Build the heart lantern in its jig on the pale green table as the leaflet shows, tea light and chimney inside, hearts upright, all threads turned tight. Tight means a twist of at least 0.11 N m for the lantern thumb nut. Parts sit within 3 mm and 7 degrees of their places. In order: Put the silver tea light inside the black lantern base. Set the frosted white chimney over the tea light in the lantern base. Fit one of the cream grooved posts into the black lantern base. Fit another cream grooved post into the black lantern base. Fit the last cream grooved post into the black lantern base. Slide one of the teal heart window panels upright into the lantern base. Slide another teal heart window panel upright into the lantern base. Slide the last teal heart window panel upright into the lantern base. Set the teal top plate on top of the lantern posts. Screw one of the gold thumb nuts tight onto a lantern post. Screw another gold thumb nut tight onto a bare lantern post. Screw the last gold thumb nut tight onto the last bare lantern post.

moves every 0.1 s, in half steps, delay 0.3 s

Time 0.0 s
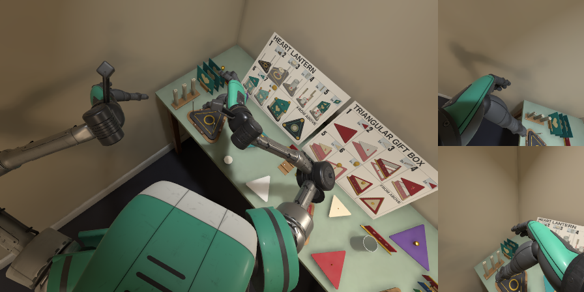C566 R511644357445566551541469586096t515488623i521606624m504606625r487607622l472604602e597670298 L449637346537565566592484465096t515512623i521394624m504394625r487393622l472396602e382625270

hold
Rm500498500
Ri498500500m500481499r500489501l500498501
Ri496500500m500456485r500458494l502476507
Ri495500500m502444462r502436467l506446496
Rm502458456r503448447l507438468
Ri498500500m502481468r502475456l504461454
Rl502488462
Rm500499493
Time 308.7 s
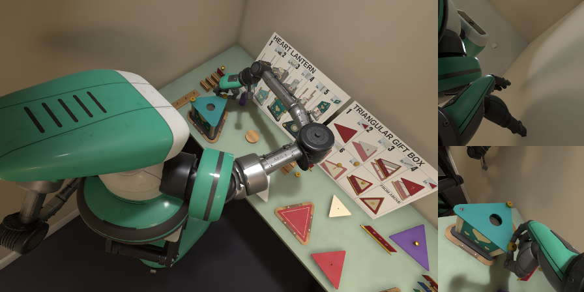C566 R527703393499600501403499524009t516530606i518563608m507544564r490542557l478541551e582641314 L397677355449447567439578515096t515512623i521394624m504394625r487393622l472396602e377688255

R500500500500494500500
hold
hold
hold
Rt502509497i501491496
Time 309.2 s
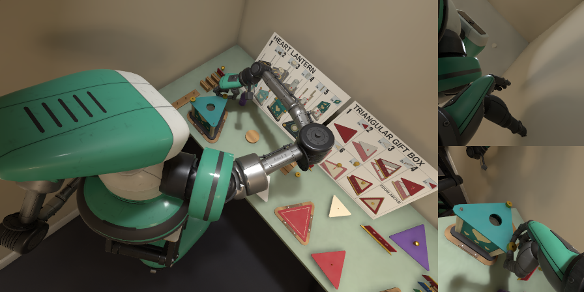C566 R527703393499600501403499524009t516530606i518563608m507545563r490543556l478541551e582641314 L397677355449447567439578515096t515512623i521394624m504394625r487393622l472396602e377688255

Rt501500500i500499500
Rt500499500i500501500
Rt500498500i500502500
Rt500497501i500503500
Rt500496501i500503500
Rt500496500i500504500
Rt500498499m500499504r500500503l500499501
Rm500499506r500499504l500498505
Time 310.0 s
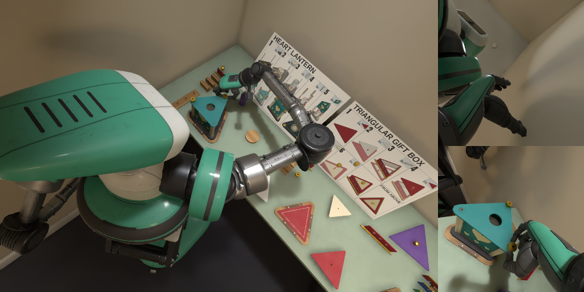C566 R527703393499600501403499524012t516528607i518565608m507545563r490543556l478541551e582641314 L397677355449447567439578515096t515512623i521394624m504394625r487393622l472396602e377688255

Ri499500500r500498507
Rm500500506
Rm499500505r499500503
Rt501500500m499499505r500500502l501500502
Rr500500502
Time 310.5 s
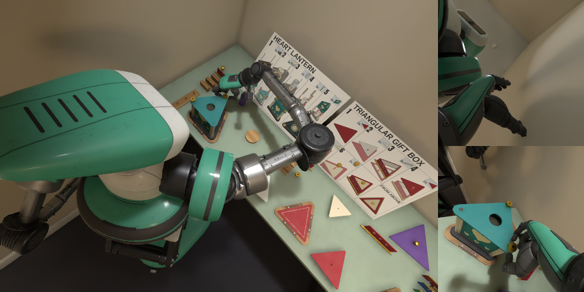C566 R527703393499600501403499524017t516525606i518569608m507544568r490542560l478539555e582641314 L397677355449447567439578515096t515512623i521394624m504394625r487393622l472396602e377688255

Rm500500501
Rt501505500i501494500r500499502l500500502
hold
hold
Rt500502500i501494500
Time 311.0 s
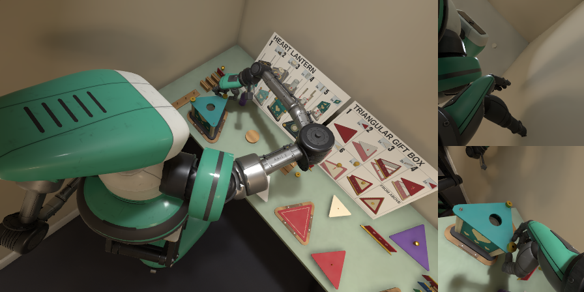C566 R527703393499600501403499524016t517525606i517569608m506543574r490541565l479539558e582641314 L397677355449447567439578515096t515512623i521394624m504394625r487393622l472396602e377688255

Rt499500499i500497498
Rt500504497i501493496m500500497r500500497l500500498
Rt500508496i501491494l501500497
Rm500500497r500500497
R502498501500502500500i502491496m500500497r500500497l501501497
R500498500500508500500t501506497m500500497r500500497
R500498500500512500500m500500497r500500497l500500498
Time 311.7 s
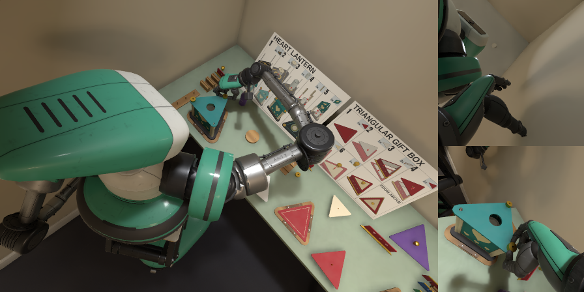C566 R527703393499600501403499524009t518529606i518563608m506544572r490540564l479539558e582641314 L397677355449447567439578515096t515512623i521394624m504394625r487393622l472396602e377688255

R500498500500516500500m500500497r500500497l500500498
R500500500500520500500m500500497l500500498
R500500500500522500500t501508496i501489495m500500497r500501497l500501498
R500500500500520500500t502510496i502487494m500500497l500501498
R500500500500520500500t503512495i502486493m500501498
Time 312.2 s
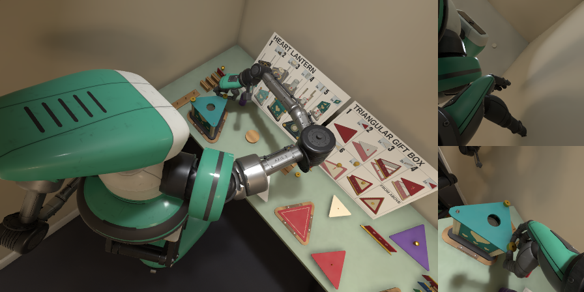C566 R527703393499600501405499531009t517530606i519563608m506544567r490540560l479540554e583641312 L397677355449447567439578515096t515512623i521394624m504394625r487393622l472396602e377688255

R502500501500518500500t503513494i502484492r499501499l500501499
R500500500500514500500t504515492i502483490m500501499
R502500501500510500500t505516492r500501499
R500500500499508502500r500502499
R498500499499506502500t503514493i501484491
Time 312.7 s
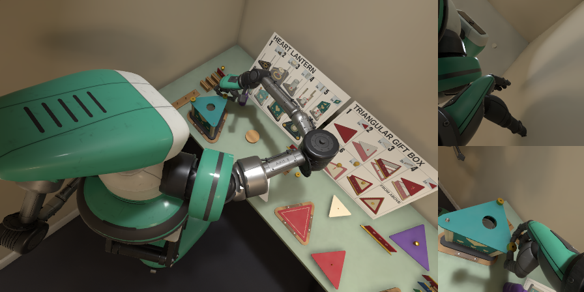C566 R527703393499600502412499548008t516530607i518563608m506544563r490541557l478541551e584641309 L397677355449447567439578515096t515512623i521394624m504394625r487393622l472396602e377688255

R498498499500506500500t503509496i499489494l500500499
R500498500500510500500e501494496
R500498500500514500500t504506497i502492496e502490491
R500500500502518501500t504508496i502490495
R500498500502520501500t504509495i502489493
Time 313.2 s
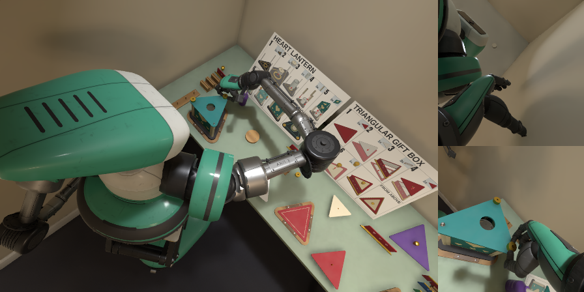C566 R527703393499600501416499554008t516531606i518562609m506545563r490543556l478542551e584640308 L397677355449447567439578515096t515512623i521394624m504394625r487393622l472396602e377688255

R500500497500518500500t504511494i502487492
R498498499500514500500t505513494i503486492
R498498499500510500500t505514493i503484491
R500500500500508500500t505515492i503484490
R498500499500506500500i500484490
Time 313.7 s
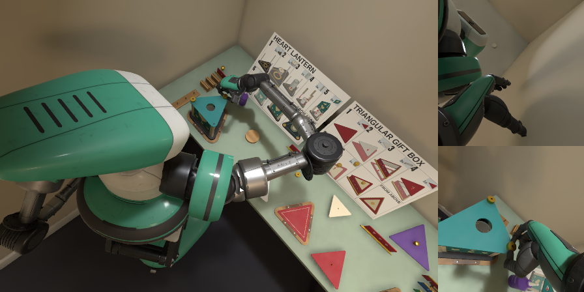C566 R527703393499600501424499565007t516531606i518562608m506545563r490543556l478542550e585639305 L397677355449446567439578515096t515512623i521394624m504394625r487393622l472396602e377688255

R497500497500506500500i499484490
R498498499500508500500
R498500499500512500500
R500498500502512501500
R500498500502510501500
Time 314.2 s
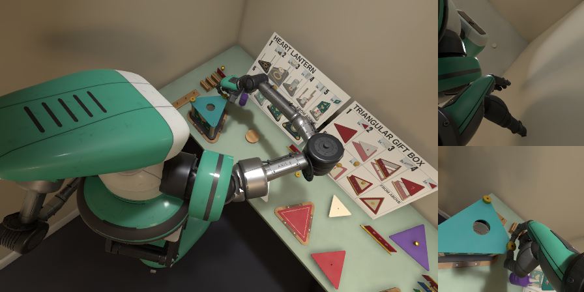C566 R527703393499600501429499571007t516531606i519562608m506545563r490543556l478542550e585639305 L397677355449447567439578515096t515512623i521394624m504394625r487393622l472396602e377688255

hold
R500498500500504500500
hold
Rt507515492i503484491
hold
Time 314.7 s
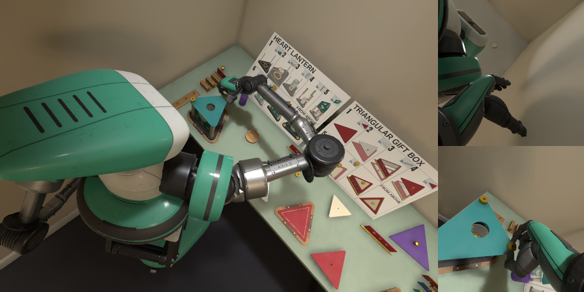C566 R527703393499600501435499576007t515531606i518562608m506545563r490543556l478542550e585638304 L397677355449447567439578515096t515512623i521394624m504394625r487393622l472396602e377688255

hold
R498500499i497483489
R498500499
hold
hold
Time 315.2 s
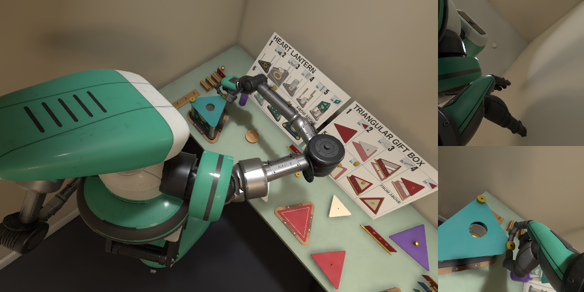C566 R528703393499600501436498577007t519531606i526561608m506545563r490543556l478542550e585638304 L397677355449447567439578515096t515512623i521394624m504394625r487393622l472396602e377688255

hold
Rt504512495i499486492
Rt501504498i499495498
Rt501499500i501500500
Rt500498500i503501500
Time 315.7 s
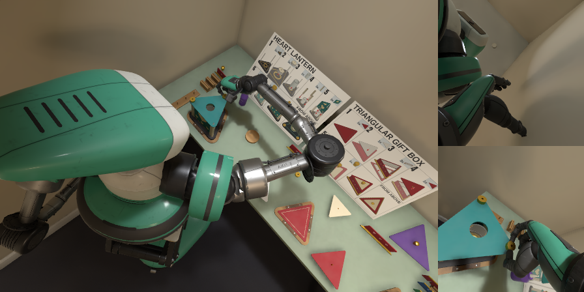C566 R528703393499600501436499577007t518531607i521561608m506545563r490543556l478542550e585638304 L397677355449447567439578515096t515512623i521394624m504394625r487393622l472396602e377688255

Rt500498500i501501499
Rt500497500i501502499
Rt500495500i500506499m500500502r500499501l500499501
Rt500493501i499507500m500499506r500499502l500499503
Rt500497500i498504500m500498507r500498506l501498506
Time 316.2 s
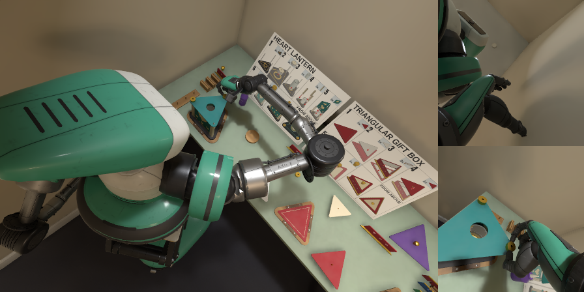C566 R527703393499600501436499577010t517529607i521563608m506545563r490543556l478542550e585638304 L397677355449447567439578515096t515512623i521394624m504394625r487393622l472396602e377688255

Rt500500499i498501500m500499507r500499504l500500504
Ri498499500m500500506r500498504l501499502
Ri498500500r500498503l500500502
Rr500499503
Ri499500500m500500501
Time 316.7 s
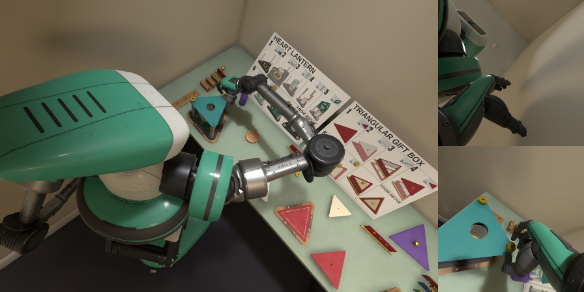C566 R527703393499600501436499577017t517524607i519569608m506543571r490541561l478540555e585638304 L397677355449447567439578515096t515512623i521394624m504394625r487393622l472396602e377688255

Rr500500502l501500502
R500500500500498500500r500500502
R498500499500492500500
R498502496500486500500r500501501l500500501
R498502496500482500500l500499501
R498500499500480500500
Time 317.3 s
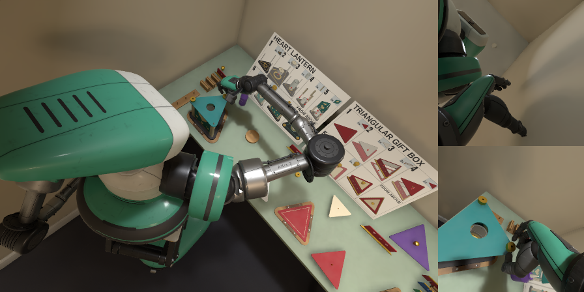C566 R527703393499600501436499577017t517525606i517569608m506543574r490539565l479540558e585638304 L397677355449447567439578515096t515512623i521394624m504394625r487393622l472396602e377688255

R500500500500480500500
R500500500500482500500
hold
R498498499500496500500
R498498499
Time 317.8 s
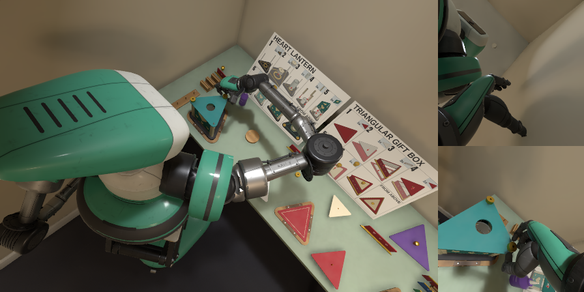C566 R527703393499600501425499566017t517525606i517569608m506543574r490540566l479539560e585639305 L397677355449447567439578515096t515512623i521394624m504394625r487393622l472396602e377688255

Rt500505500i501495500
hold
Ri500495500
Rt500502500i500495500
Ri500499499
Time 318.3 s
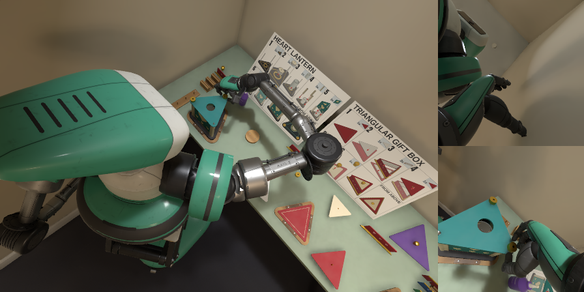C566 R527703393499600501422499562016t517525606i517568608m506543574r490540566l479539560e585640306 L397677355449447567439578515096t515512623i521394624m504394625r487393622l472396602e377688255

Rt500502500i500500499
Rt500503498i501494497m500500499r500500499l500500499
Rt501509495i502487494m500500497r500500497l501500498
Rt501514493i503483491l501500497
Rm500500497r500500497
Rt502516492i504483491m500500497r500500497l501501497
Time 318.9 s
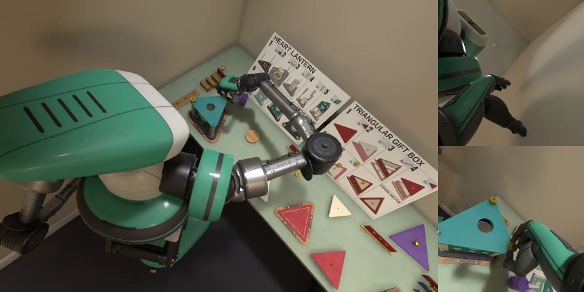C566 R527703393499600501422499562008t517530606i518563608m506543573r490540566l479539559e585640306 L397677355449447567439578515096t515512623i521394624m504394625r487393622l472396602e377688255

Rm500500497r500500497
R500500500500502500500m500500497r500500497l500500498
R500500500500506500500m500500497r500500497l500500498
R500500500500512500500
R500500500502516501500m500500497r500501497l500501498
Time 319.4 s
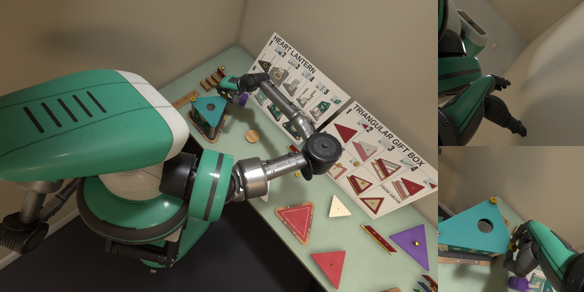C566 R527703393499600501422499562008t517530606i518563608m506543568r490540561l479540555e585640306 L397677355449447567439578515096t515512623i521394624m504394625r487393622l472396602e377688255

R500500500502516501500
R500500500500516500500
R502500501500518500500m500501498r499501499l500501499
R502500501500518500500e501490496
R502500501500518500500
